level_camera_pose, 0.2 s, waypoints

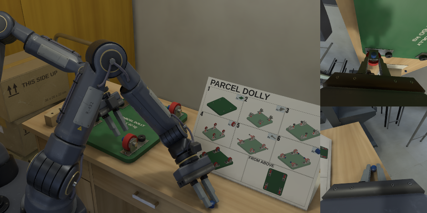R 132 778 809, 46 59 -66, -82 0 -58, 17. L -144 709 1078, 48 81 -35, 59 0 80, 30. Base. Camera 1550, -1 50 87, 100 2 0
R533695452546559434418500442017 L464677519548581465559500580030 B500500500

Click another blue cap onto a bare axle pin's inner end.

R533693453546560434419499442000 L464676523547581465559501580000
